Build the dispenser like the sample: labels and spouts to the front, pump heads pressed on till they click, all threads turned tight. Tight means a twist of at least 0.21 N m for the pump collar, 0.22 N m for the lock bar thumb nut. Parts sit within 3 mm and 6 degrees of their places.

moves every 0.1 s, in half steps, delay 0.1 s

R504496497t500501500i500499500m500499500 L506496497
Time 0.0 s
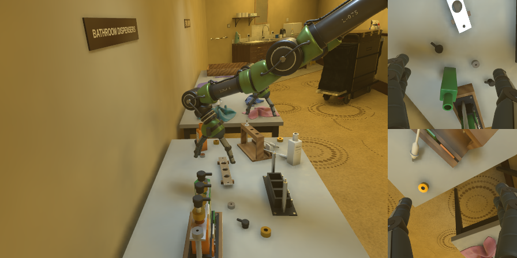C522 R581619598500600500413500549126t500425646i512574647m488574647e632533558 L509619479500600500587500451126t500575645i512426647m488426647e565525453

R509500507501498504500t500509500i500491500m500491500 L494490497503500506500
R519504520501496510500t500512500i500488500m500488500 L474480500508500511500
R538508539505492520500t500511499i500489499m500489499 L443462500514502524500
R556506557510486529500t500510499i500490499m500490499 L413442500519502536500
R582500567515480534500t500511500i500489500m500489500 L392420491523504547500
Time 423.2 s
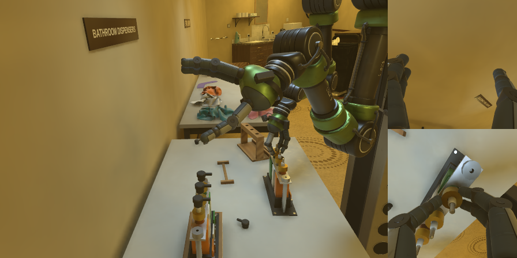C522 R571619486500600500583500556023t500477644i512517646m488517646e644572559 L498530368402508481519573434126t500575645i512426647m488426647e600576419

R502498502500520500500
R502498502500532500500
R502498500500540500500i500477490
R502498500500542500500
R500498500500542502500
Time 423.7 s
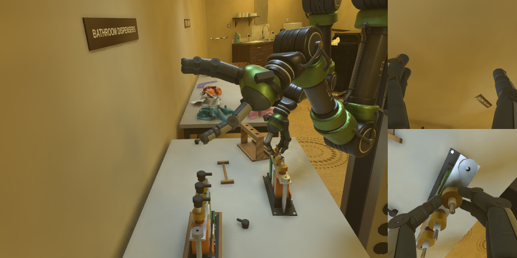C522 R571619486501600500590499544022t500477644i512517646m488517646e642572559 L498530368402508481519573434126t500575645i512426647m488426647e600576419

R500498502500542502500
R500498502500542502500
R502498502500542500500
R502498500500542500500
R500498500500542502500
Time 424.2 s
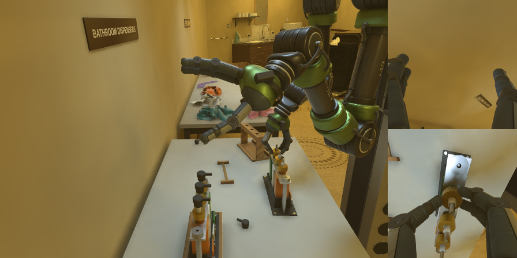C522 R571619486501600500599499515022t500477644i512516646m488517646e639573558 L498530368402508481519573434126t500575645i512426647m488426647e600576419

R500498502500542502500
R500498502500542502500
R502498502500542500500
R500498500502538500500i500479490m500475488
R500498500502530500500
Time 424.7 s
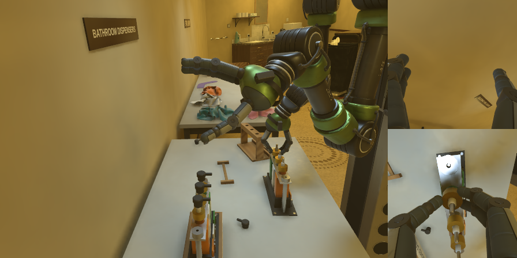C522 R571619486500600500599500486022t500477644i512515646m488518646e635574556 L498530368402508481519573434126t500575645i512426647m488426647e600576419

R502500500500494500500
hold
hold
hold
Rt500526489i500481492m500473488
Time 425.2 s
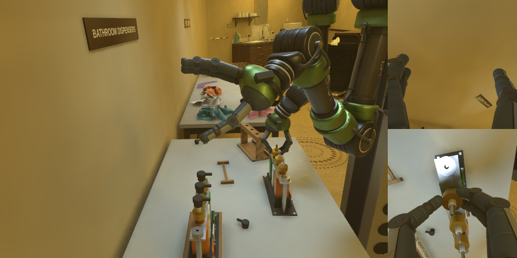C522 R571619487501600500598499483022t500477643i512514645m488518646e635574555 L498530368402508481519572434126t500575645i512426647m488426647e600576419

Rt500519493i500486494m500480492
Rt500506498i500496498m500494498
Rt500499500i500501500m500501500
Rt500498500i500501500m500502500
Rt500497500i500502500m500503500
hold
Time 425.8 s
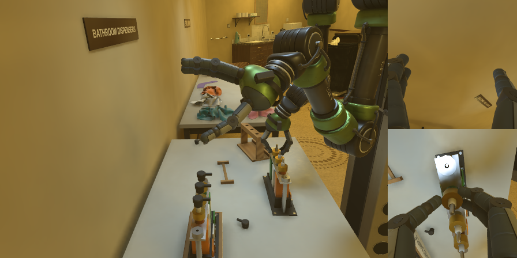C522 R571619486501600500599499483026t500475644i512517646m488520646e635574555 L498530368402508481519573434126t500575645i512426647m488426647e600576419

Ri500501499
Rt500501500
R502498502500494500500t500503500
R502498500500468502500
R502498498500448502500t500502500
R500498498500452502500
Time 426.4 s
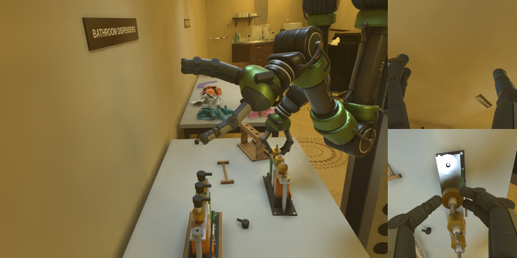C522 R571619486501600500600500492028t500475644i512520645m488522646e635574556 L498530368402508481519573434126t500575645i512426647m488426647e600576419

Rt500502500
R502500500
Rt500502499
Ri500498500
Rt500499500i500502501m500499500
Rt500497502m500495500
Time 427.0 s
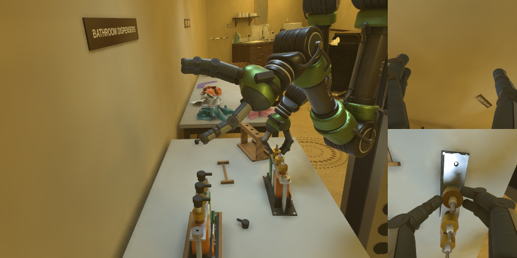C522 R571619486500600500600500509028t500476643i512520646m488522646e637573558 L498530368402508481519573434126t500575645i512426647m488426647e600576419

Rt500496502i500502501
Rm500495500
Rt500501500i500499500m500499500
Rt500514496i500490497m500491497
Rt500525490i500481493m500482492
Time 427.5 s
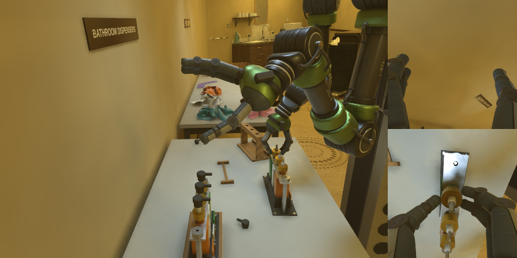C522 R571619486500600500600500509029t500474645i512522646m488518647e637573558 L498530368402508481519573434126t500575645i512426647m488426647e600576419

Rt500524489i500481492m500480491
Rt500518493i500486495m500484493
R502498502500506500500t500519493i500484495m500482493
R502496502500518500500i500483494m500481493
R502498502500530500500t500520493
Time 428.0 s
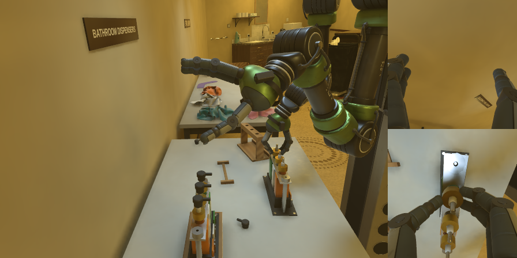C522 R571620486500600500600500507023t500478644i512519646m488517646e637573558 L498530368402508481519573434126t500575645i512426647m488426647e600576419

R500498500498538502500t500521492
R500498500500540502500t500522491i500482493m500480492
R500498502500542502500t500523490i500481493m500479491
R500498502500542500500t500526488i500479491m500476489
R502498502500542500500t500527487i500479491m500475488
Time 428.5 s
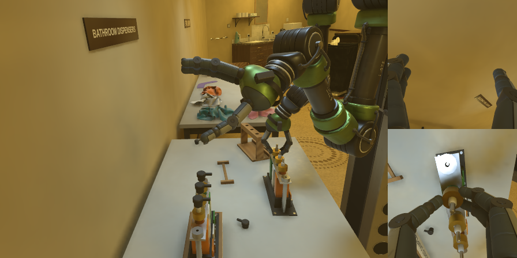C522 R571620486500600500598500482022t500478644i512517645m488518646e635574555 L498530368402508481519573434126t500575645i512426647m488426647e600576419

R502500500500490500500m500474488
Rt500527488
hold
hold
hold
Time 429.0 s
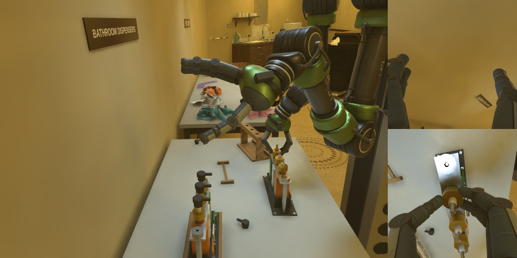C522 R571620486500600500599500483022t500479644i512518645m488518646e635574555 L498530368402508481519573434126t500575645i512426647m488426647e600576419

Rt500515495i500488496m500485495
Rt500501500i500499500m500499500
Rt500499500i500501500m500501500
Rt500498500i500502500m500502500
Rt500497500i500503500m500503500
Rt500494500i500507500m500509500
Rt500494501i500509500
Rt500497501i500506501
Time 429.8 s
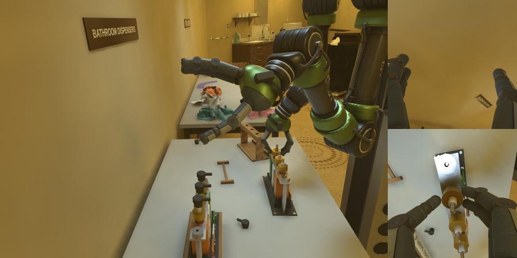C522 R571620486500600500599500483035t500472644i512524646m488525647e635574555 L498530368402508481519573434126t500575645i512426647m488426647e600576419

hold
R502498502i500501500
R502488502
R502468502
R501446504m500499500
R497426506
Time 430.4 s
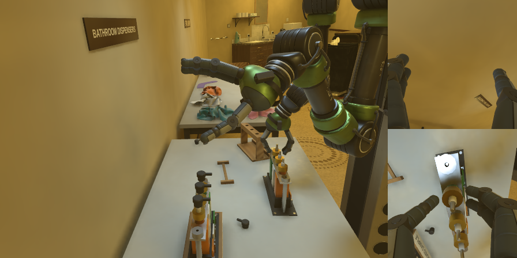C522 R571618486500600500599500483041t500470645i512528646m488529647e634574555 L498530368402508481519573434126t500575645i512426647m488426647e600576419

R487422520500502500500i500499500
R470432545500504500500
R449450572500508500500
R431468601500512500500
R418482619500514502500
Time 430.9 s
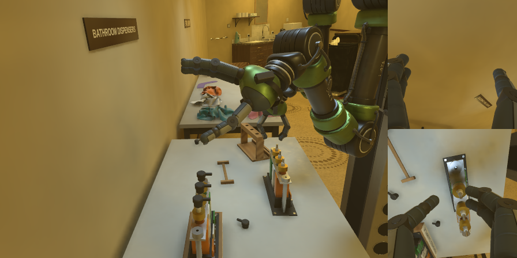C522 R567604492500600500598500481040t500470645i512528646m488528647e636575553 L498530368402508481519573434126t500575645i512426647m488426647e600576419

R411494630502516502500
R407502632502518502500
R406506632502518502500
R406510634502520502500
R406512634502522502500
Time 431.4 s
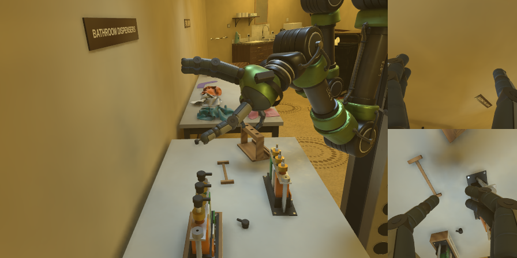C522 R549603517501600499596499470040t500470645i512528646m488528647e641575543 L498530368402508481519573434126t500575645i512426647m488426647e600576419

R406514634502522502500
R404516635500524502500
R406520634500524502500
R406522634502524502500
R406524632502524502500
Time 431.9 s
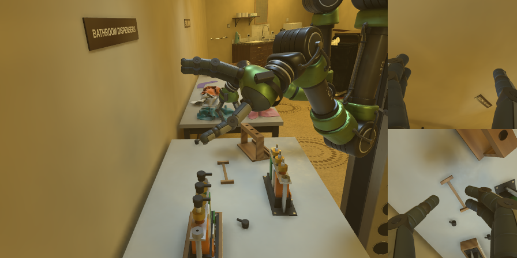C522 R530606545500600499590499456040t500470645i512528646m488528647e627577536 L498530368402508481519573434126t500575645i512426647m488426647e600576419

R405526630502524502500
R405530630502524502500
R407534630502522502500
R409542628502520502500
R411550626500520502500
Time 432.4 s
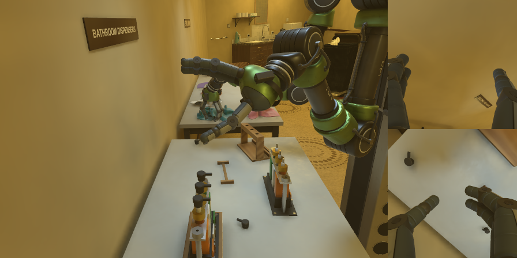C522 R511612572500600500581500442040t500470645i512528646m488528647e606576540 L498530368402508481519573434126t500575645i512426647m488426647e600576419

R415564617500518500500
R422580606500518500500
R437598586502514502500
R454614561502512502500
R472616534502510502500
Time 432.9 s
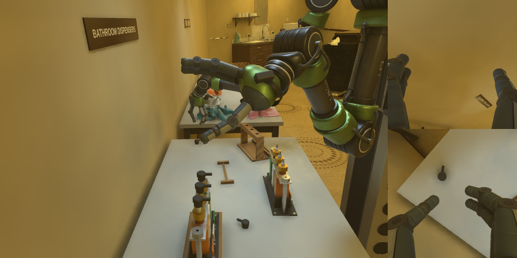C522 R494625596501600499573499432040t500470645i512528646m488528647e587569551 L498530368402508481519572434126t500575645i512426647m488426647e600576419

R488602514
R496574503
R500542498
hold
hold
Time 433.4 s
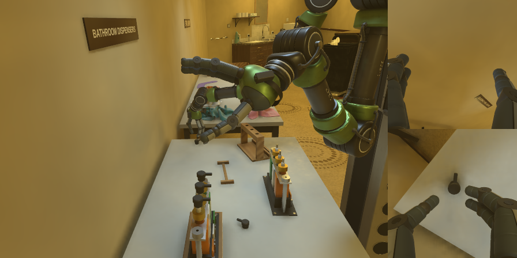C522 R491644601500600500570500428040t500470645i512528646m488528647e579565555 L498530368402508481519573434126t500575645i512426647m488426647e600576419

hold
hold
R504518497500502500500m500499500
R506536497t500504499i500497499m500496499
R506550497t500503500i500497500m500497500
R504548499t500503500i500498500m500497500
